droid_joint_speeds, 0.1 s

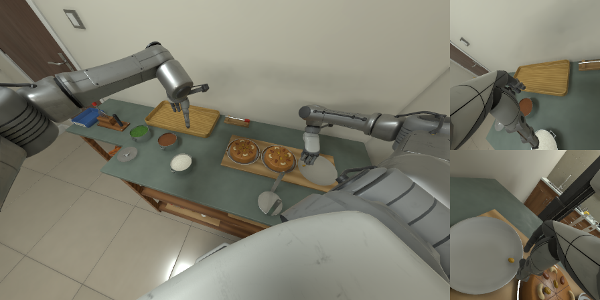R joints 6 81 -27 92 105 -97 -139, 328 -609 869, -1 1 -100, -81 59 1, 7, tips 17 34 122, 18 67 123, 7 47 80, -11 43 71. L joints 90 20 -71 76 -125 81 -104, 663 -122 1090, 0 0 -100, -100 0 0, 104, tips 9 10 133, 25 -112 135, 7 -113 135, -11 -113 131. Torso joints 810. Base. Camera 123 -39 1503, 56 -29 -78, -46 -89 0

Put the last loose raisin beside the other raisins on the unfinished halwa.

[-0.01, 0.00, 0.00, 0.01, 0.00, 0.00, 0.00, 0.93, 0.000, 0.000, 0.000, 0.000, 0.000, 0.000, 0.000, 0.000, 0.000, 0.000, 0.000, 0.000, 0.00, 0.00, 0.00, 0.01, 0.00, 0.00, 0.00, 0.00, 0.000, 0.000, 0.000, 0.000, 0.000, 0.000, 0.000, 0.000, 0.000, 0.000, 0.000, 0.000, 0.000, 0.000, 0.000, 0.00]
